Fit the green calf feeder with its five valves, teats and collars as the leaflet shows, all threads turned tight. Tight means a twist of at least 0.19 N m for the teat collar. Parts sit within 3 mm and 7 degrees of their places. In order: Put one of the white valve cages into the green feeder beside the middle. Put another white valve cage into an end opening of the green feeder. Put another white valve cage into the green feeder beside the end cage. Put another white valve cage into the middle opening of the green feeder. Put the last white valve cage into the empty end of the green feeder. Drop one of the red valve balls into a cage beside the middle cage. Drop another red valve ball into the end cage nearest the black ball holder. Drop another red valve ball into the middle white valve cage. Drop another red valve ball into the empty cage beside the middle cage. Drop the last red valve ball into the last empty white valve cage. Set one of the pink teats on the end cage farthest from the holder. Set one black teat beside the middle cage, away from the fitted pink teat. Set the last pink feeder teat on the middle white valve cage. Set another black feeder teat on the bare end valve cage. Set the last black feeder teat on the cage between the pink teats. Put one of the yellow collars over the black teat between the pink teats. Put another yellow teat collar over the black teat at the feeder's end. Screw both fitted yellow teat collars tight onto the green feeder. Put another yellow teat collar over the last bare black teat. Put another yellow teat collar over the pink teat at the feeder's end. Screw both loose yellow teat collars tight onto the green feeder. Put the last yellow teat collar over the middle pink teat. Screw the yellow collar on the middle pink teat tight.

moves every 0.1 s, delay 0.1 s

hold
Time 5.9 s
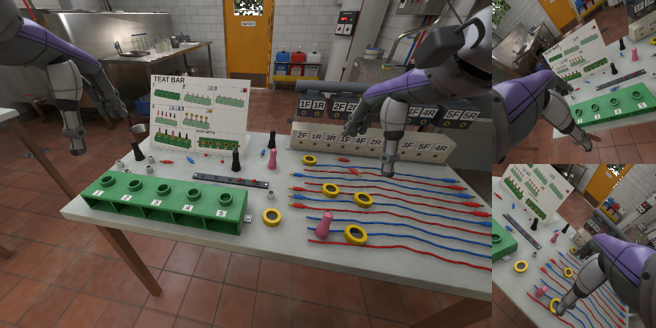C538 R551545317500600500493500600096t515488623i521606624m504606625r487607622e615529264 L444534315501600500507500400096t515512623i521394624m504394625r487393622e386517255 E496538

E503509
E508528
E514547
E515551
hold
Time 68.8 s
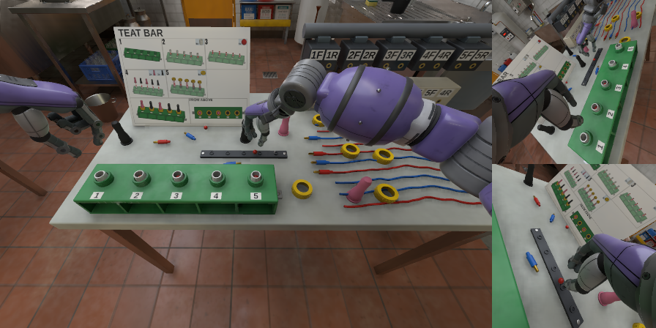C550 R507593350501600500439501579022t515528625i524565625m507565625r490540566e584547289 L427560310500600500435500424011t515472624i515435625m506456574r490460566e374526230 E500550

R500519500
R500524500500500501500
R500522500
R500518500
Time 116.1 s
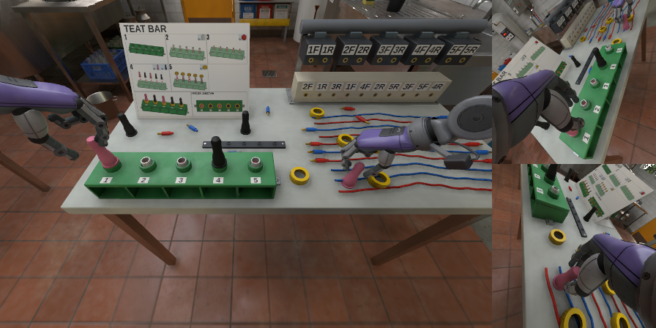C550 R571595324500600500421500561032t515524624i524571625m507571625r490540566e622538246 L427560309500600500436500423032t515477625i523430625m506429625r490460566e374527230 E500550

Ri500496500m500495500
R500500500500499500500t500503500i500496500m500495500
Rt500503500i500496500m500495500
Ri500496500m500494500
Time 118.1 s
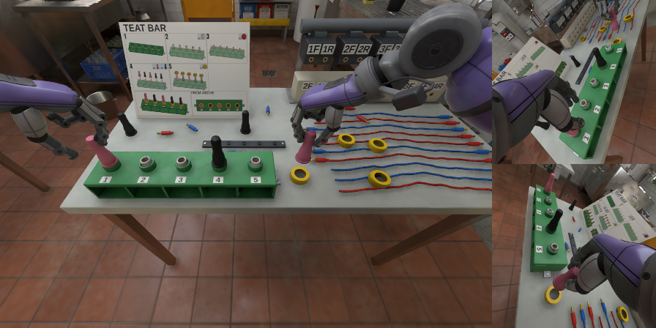C550 R531568325500600500415500553018t515528625i523562625m507561625r490540564e610536270 L427560309500600500436500423032t515477625i523430625m506429625r490460566e374527230 E500550

R449475500500497501500
R449476501500497500500e463485533
R449476501501497500500
R450476501501497500500
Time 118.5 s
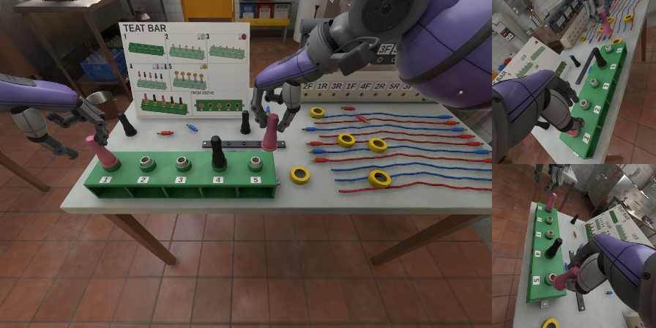C550 R510558325500600499413500549018t515528625i523562625m507561625r490540564e596532284 L427560309500600500436500423032t515477625i523430625m506429625r490460566e374527230 E500550

R450475500500497501500
R449476500500497500500
R448480500500497500500
R447485500500497500500e454485514
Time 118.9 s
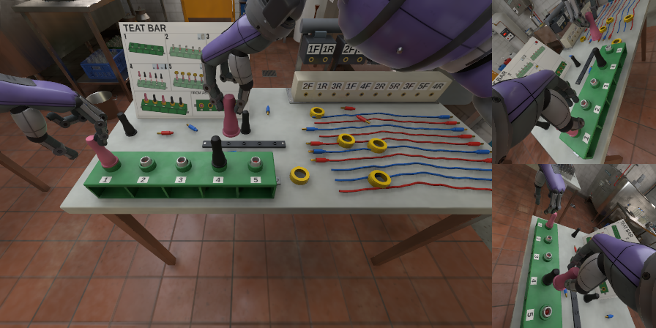C550 R489548325500600500411500546018t515528625i523562625m507561625r490540564e578525295 L427560309500600500436500423032t515477625i523430625m506429625r490460566e374527230 E500550

R447497501500496501500e454490511
R450511501501497501500
R461529501501497501500
R475540500501497500500
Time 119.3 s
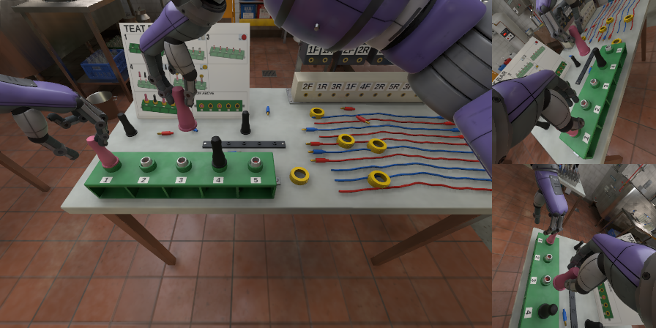C550 R468547325500600499409500541018t515528625i523562625m507561625r490540564e559522300 L427560310500600500436500423032t515477625i523430625m506429625r490460566e374527230 E500550

R487541500
R494532500500498501500
R499517500
hold
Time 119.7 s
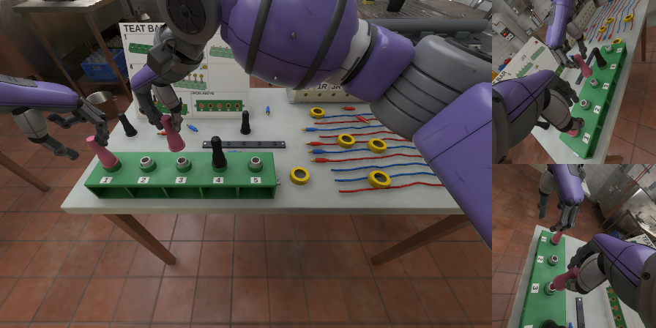C550 R460561325500600500408500538018t515528625i523562625m507561625r490540564e554530300 L427560309500600500436500423032t515477625i523430625m506429625r490460566e374527230 E500550

hold
hold
hold
hold
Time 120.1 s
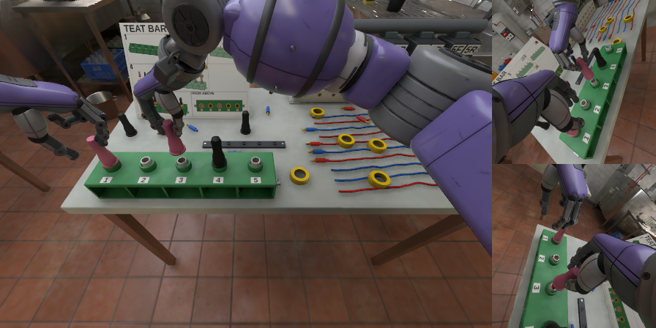C550 R460563325500600500407500538018t515528625i523562625m507561625r490540564e554531300 L427560310500600500436500423032t515477625i523430625m506429625r490460566e374527230 E500550

R501500501
hold
hold
hold
R499510499500500499500
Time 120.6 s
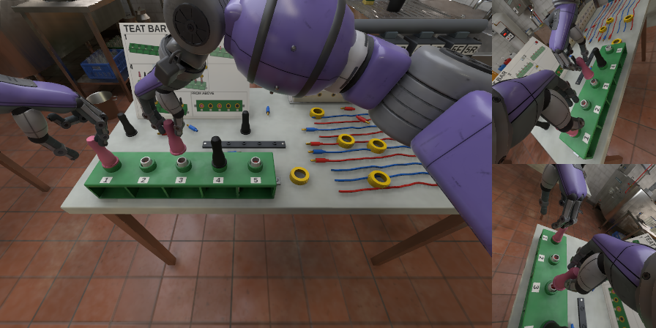C550 R461563325499600500407500538018t515528625i523562625m507561625r490540564e554531300 L427560310500600500436500423032t515477625i523430625m506429625r490460566e374527230 E500550

R499520498e500507500
R499524498e502510499
R500519500e502508499
R500516500
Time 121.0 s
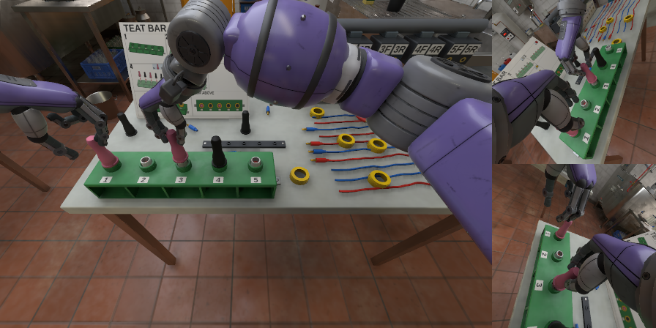C550 R460570325500600500407500538018t515528625i523562625m507561625r490540564e555534300 L427560310500600500436500423032t515477625i523430625m506429625r490460566e374528230 E500550

R500512500
R500507500
hold
hold
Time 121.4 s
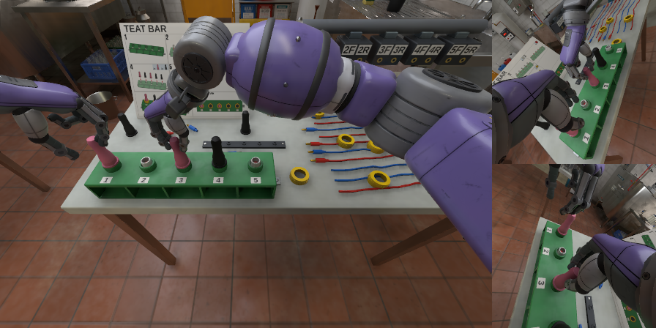C550 R460574325500600500407500538018t515528625i523562625m507561625r490540564e555537300 L427560310500600500436500423032t515477625i523430625m506429625r490460566e374527230 E500550

Rt500501500
Rm500499500
Rt500499500i500501500m500501500
Rt500498500i500502500m500502500
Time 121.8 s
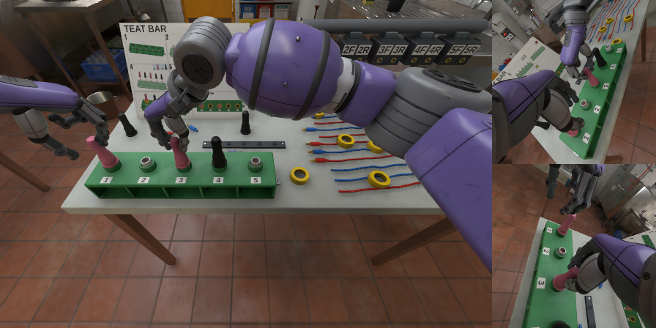C550 R460574325500600500407500538019t515528625i523562625m507561625r490540564e555537300 L427560310500600500436500423032t515477625i523430625m506429625r490460566e374527230 E500550

Rt500498500i500503500m500503500
Rt500497500i500503500m500503500
Rt500495500i500506500m500508500r500500501
R499498500500501500500t500497500
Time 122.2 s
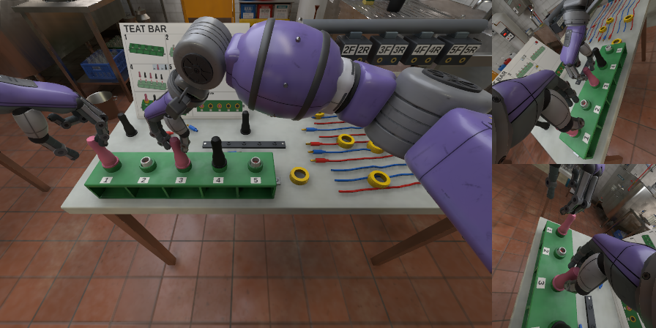C550 R460575325500600500407500538025t515525625i523566625m507564625r490540564e555537300 L427560310500600500436500423032t515477625i523430625m506429625r490460566e374527230 E500550

R499487500500504500500r500500501
R501475501500507500500
R507471509500510500500
R514475520500512500500t500501500
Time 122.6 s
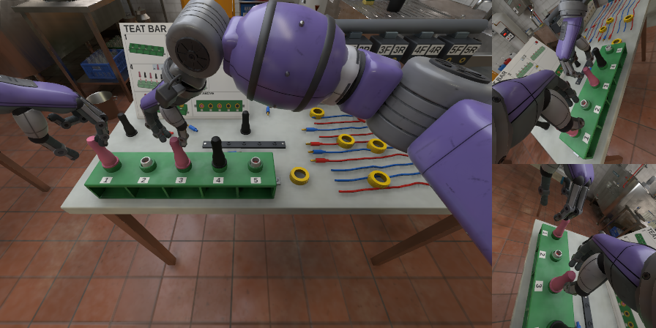C550 R461568325500600500410500544033t515523625i523570625m507571625r490540566e555534300 L427560310500600500436500423032t515477625i523430625m506429625r490460566e374527230 E500550

R524487533500514500500
R530499542500516500500
R533507547500516500500e514500498
R534510548501516500500e511499499
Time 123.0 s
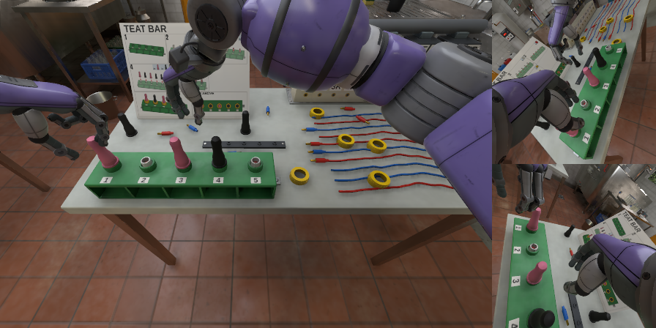C550 R470564339500600499421500562032t515523625i523570625m507571625r490540566e558530300 L427560310500600500436500423032t515477625i523430625m506429625r490460566e374527230 E500550

R534511547501516499500
R533512545500516500500
R533514546500516500500
R533516546501516500500
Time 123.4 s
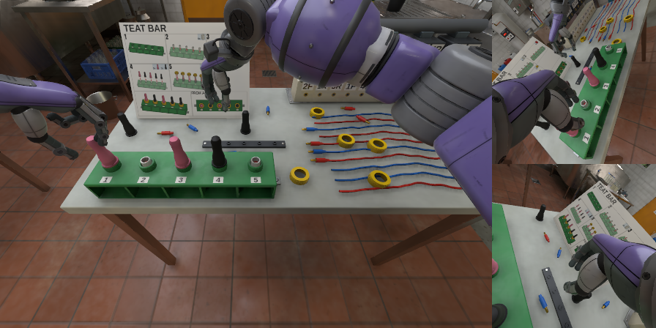C550 R484568358500600499437501578032t515524625i523570625m507571625r490540566e561531299 L427560309500600500436500423032t515477625i523430625m506429625r490460566e374527230 E500550

R532519544501516499500
R529522541501516500500
R522524531500513500500
R513522519500509500500
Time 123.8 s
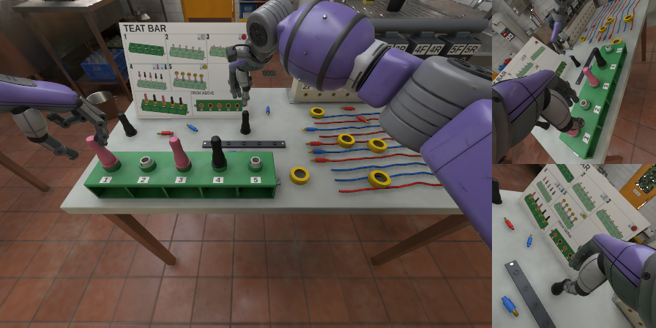C550 R497576376500600499456500590032t515524625i523570625m507571625r490540566e559534300 L427560309500600500436500423032t515477625i523430625m506429625r490460566e374527230 E500550

R505514508501505499500
hold
R500501500
hold
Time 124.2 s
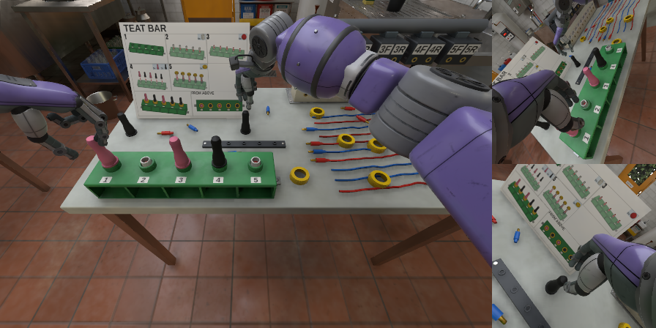C550 R499581379501600500462500592032t515524625i523570625m507571625r490540566e556536300 L427560309500600500436500423032t515477625i523430625m506429625r490460566e374527230 E500550

R500502500
R499511500500500501500
R499521500e501507498
R500527500
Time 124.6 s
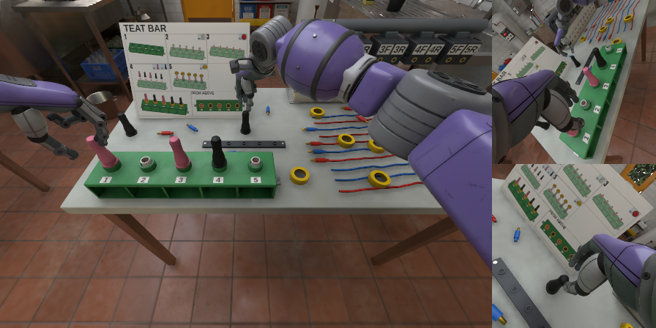C550 R499584379500600500462500592032t515524625i523570625m507571625r490540566e556537300 L427560309500600500436500423032t515477625i523430625m506429625r490460566e374527230 E500550

R500526500
R500522500
R500515500
R500508500
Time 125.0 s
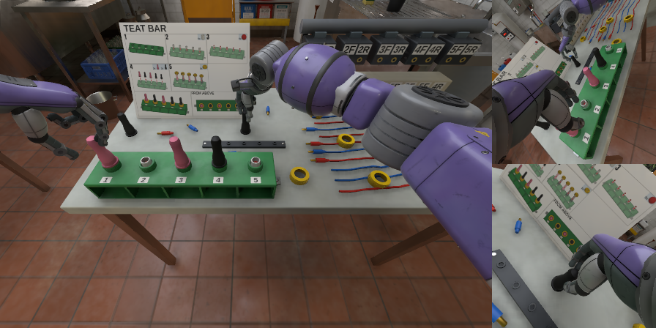C550 R499594379500600500462500592032t515524625i523570625m507571625r490540566e556541299 L427560309500600500436500423032t515477625i523430625m506429625r490460566e374527230 E500550

hold
hold
hold
Rt500506500i500495500m499495500 L495501512499496500500
L489501526499491500500
